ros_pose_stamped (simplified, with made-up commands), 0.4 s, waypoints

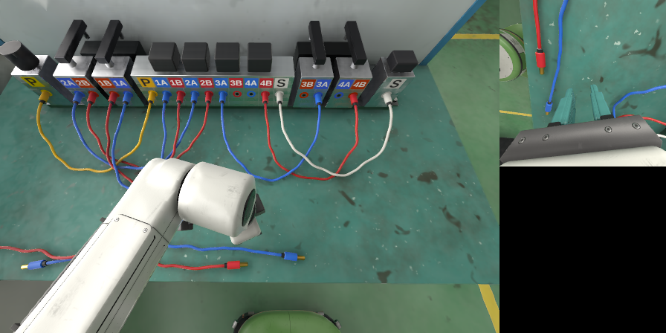R 572 205 74, 4 -11 -99, 92 39 0, 30. Base. Head 0 67. Camera 500 195 542, 39 0 -92, 0 -100 0
pose: {position: {x: 0.5716, y: 0.2051, z: 0.0735}, orientation: {x: 0.551, y: 0.832, z: -0.033, w: 0.047}}
gripper: {position: 0.0305}
base: {forward: 0.0000, left: 0.0000, turn_left: 0.000}
head: {pan: -0.001, tilt: 1.171}

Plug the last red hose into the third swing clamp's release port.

pose: {position: {x: 0.4757, y: 0.2343, z: 0.0472}, orientation: {x: 0.687, y: 0.724, z: -0.050, w: 0.050}}
